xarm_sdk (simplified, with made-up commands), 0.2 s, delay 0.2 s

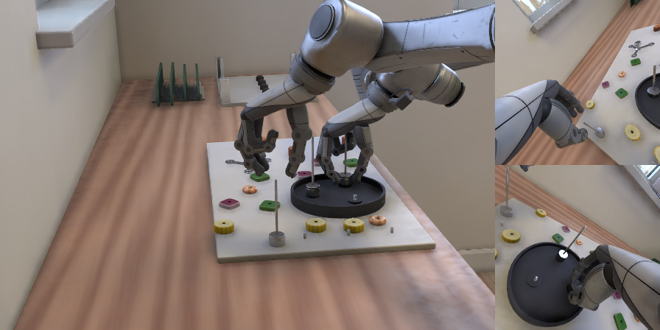R 564 -79 44, 0 -1 -100, 95 -32 0, 19, tips 15 31 134, 27 65 136, 7 67 135, -11 46 60. L 715 126 141, -1 0 -100, -87 50 1, 32, tips 15 -27 134, 26 -75 136, 7 -74 135, -11 -44 71. Base. Camera 824 1086 473, -7 -94 -32, -100 8 -3
right.set_servo_cartesian([564.0, -79.3, 44.1, -180.0, 0.4, 71.1])
right.set_gripper_position(157)
right.move_thumb(15.3, 30.6, 134.3)
right.move_index(26.5, 65.3, 135.5)
right.move_middle(7.1, 66.7, 135.2)
right.move_ring(-10.9, 46.4, 60.2)
left.set_servo_cartesian([714.7, 126.2, 141.2, 179.7, -0.2, -120.1])
left.set_gripper_position(259)
left.move_thumb(14.7, -26.7, 133.8)
left.move_index(25.9, -74.6, 135.6)
left.move_middle(6.8, -74.3, 135.0)
left.move_ring(-10.6, -43.5, 71.3)
base.move(0.0, 0.0, 0.0)

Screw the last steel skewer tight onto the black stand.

right.set_servo_cartesian([563.5, -79.0, 43.4, -179.7, 0.3, 92.8])
right.set_gripper_position(217)
right.move_thumb(14.3, 26.9, 133.9)
right.move_index(26.4, 69.9, 135.4)
right.move_middle(7.0, 71.8, 135.1)
right.move_ring(-10.9, 45.6, 60.8)
left.set_servo_cartesian([714.6, 125.9, 141.1, 179.7, -0.2, -120.1])
left.set_gripper_position(260)
left.move_thumb(14.7, -27.0, 133.8)
left.move_index(25.2, -75.1, 134.8)
left.move_middle(6.1, -75.0, 135.1)
left.move_ring(-10.6, -43.5, 71.4)
base.move(0.1, 0.0, 0.0)
